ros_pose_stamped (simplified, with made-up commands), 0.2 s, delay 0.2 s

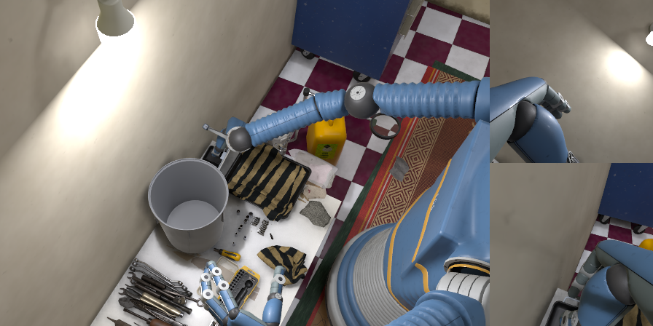R 876 -133 33, 36 22 -90, 5 -97 -22, 17, tips 27 46 198, 28 105 199, 11 72 107, -18 66 97. L 505 391 490, 53 -83 -17, -84 -48 -27, 154, tips 26 17 196, 37 -167 199, 7 -168 200, -22 -169 194. Camera 341 766 1829, 20 -43 -88, -89 -45 2
right_pose: {position: {x: 0.8765, y: -0.1327, z: 0.0325}, orientation: {x: -0.976, y: -0.002, z: -0.186, w: 0.114}}
right_gripper: {position: 0.0169}
right_thumb: {thumb_x: 0.0266, thumb_y: 0.0457, thumb_z: 0.1976}
right_index: {index_x: 0.0284, index_y: 0.1048, index_z: 0.1989}
right_middle: {middle_x: 0.0112, middle_y: 0.0722, middle_z: 0.1072}
right_ring: {ring_x: -0.0183, ring_y: 0.0662, ring_z: 0.0971}
left_pose: {position: {x: 0.5049, y: 0.3915, z: 0.4899}, orientation: {x: 0.615, y: -0.456, z: 0.601, w: 0.229}}
left_gripper: {position: 0.1536}
left_thumb: {thumb_x: 0.0264, thumb_y: 0.0173, thumb_z: 0.1964}
left_index: {index_x: 0.0371, index_y: -0.1670, index_z: 0.1985}
left_middle: {middle_x: 0.0070, middle_y: -0.1676, middle_z: 0.1996}
left_ring: {ring_x: -0.0221, ring_y: -0.1686, ring_z: 0.1936}

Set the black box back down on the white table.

right_pose: {position: {x: 0.8777, y: -0.1341, z: 0.0323}, orientation: {x: -0.978, y: -0.034, z: -0.190, w: 0.079}}
right_gripper: {position: 0.0178}
right_thumb: {thumb_x: 0.0264, thumb_y: 0.0441, thumb_z: 0.1981}
right_index: {index_x: 0.0279, index_y: 0.1056, index_z: 0.2002}
right_middle: {middle_x: 0.0111, middle_y: 0.0703, middle_z: 0.1173}
right_ring: {ring_x: -0.0183, ring_y: 0.0648, ring_z: 0.1062}
left_pose: {position: {x: 0.5049, y: 0.3916, z: 0.4898}, orientation: {x: 0.614, y: -0.456, z: 0.602, w: 0.229}}
